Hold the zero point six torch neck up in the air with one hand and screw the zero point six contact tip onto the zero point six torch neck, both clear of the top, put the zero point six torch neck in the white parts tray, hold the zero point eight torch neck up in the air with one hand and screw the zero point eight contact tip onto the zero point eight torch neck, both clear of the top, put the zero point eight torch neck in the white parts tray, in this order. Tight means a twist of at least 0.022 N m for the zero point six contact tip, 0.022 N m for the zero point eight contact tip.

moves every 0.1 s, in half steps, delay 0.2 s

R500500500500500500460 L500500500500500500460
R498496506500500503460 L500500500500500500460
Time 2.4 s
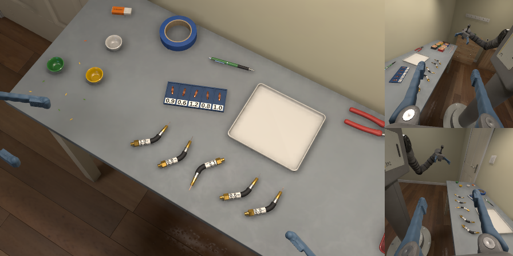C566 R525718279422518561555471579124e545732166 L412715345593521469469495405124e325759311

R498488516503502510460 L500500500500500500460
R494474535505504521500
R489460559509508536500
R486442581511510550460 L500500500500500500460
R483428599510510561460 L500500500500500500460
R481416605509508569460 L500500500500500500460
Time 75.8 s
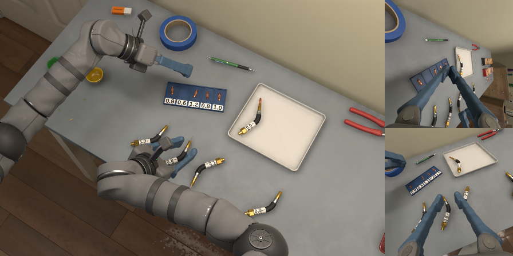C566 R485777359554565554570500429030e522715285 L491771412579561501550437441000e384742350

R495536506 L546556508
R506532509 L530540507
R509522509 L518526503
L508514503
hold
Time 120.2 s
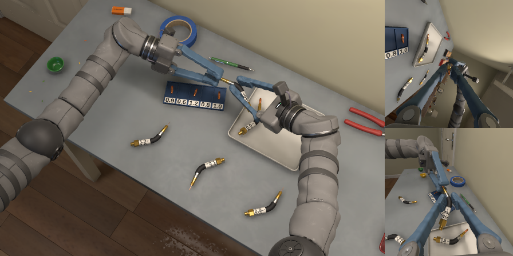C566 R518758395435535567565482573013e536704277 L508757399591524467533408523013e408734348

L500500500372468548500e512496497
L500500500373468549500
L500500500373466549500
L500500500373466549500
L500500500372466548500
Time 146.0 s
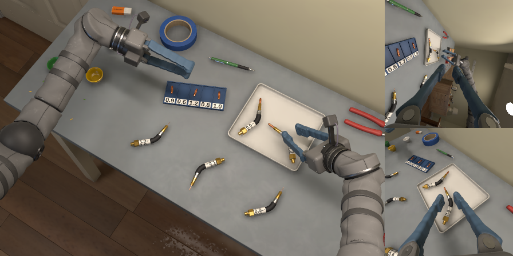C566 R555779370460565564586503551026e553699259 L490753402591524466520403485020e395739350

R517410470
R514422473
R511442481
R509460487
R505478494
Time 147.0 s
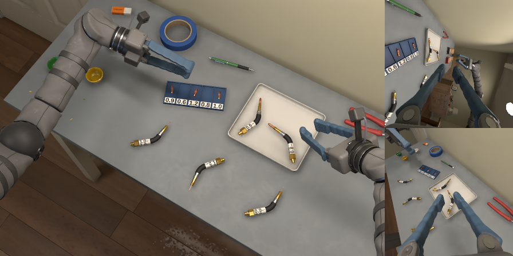C566 R560754362460565564586503551026e559682247 L490753402591524466520403485020e395739350

hold
hold
hold
hold
hold
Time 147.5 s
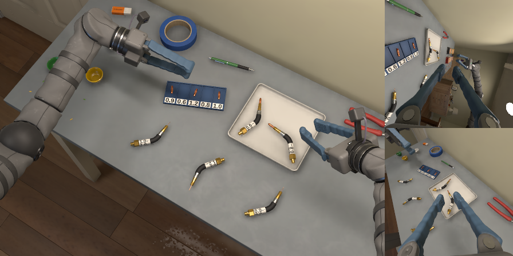C566 R560754362459565564586503551026e559682247 L490753402591524466520403485020e395739350

hold
hold
hold
hold
hold
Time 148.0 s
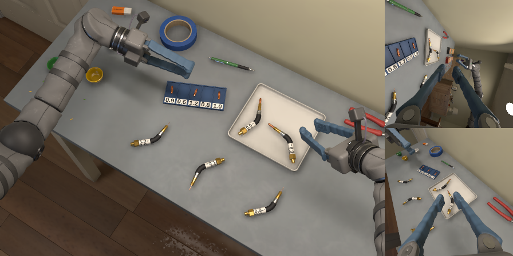C566 R560754362459565564586503551026e559682247 L490753402591524466520403485020e395739350

done
